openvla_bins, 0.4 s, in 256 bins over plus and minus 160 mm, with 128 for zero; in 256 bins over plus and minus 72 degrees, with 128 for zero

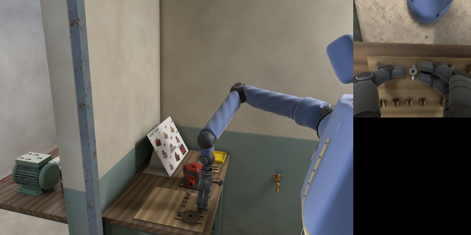R 144 458 1446, -3 97 26, -31 23 -92, 27, tips 0 -26 158, 15 24 160, -15 24 160. Base. Camera 882, 1 -95 -30

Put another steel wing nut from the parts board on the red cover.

128 128 128 128 128 128 36 128 132 128 128 125 128 128 125 128 128 128 128
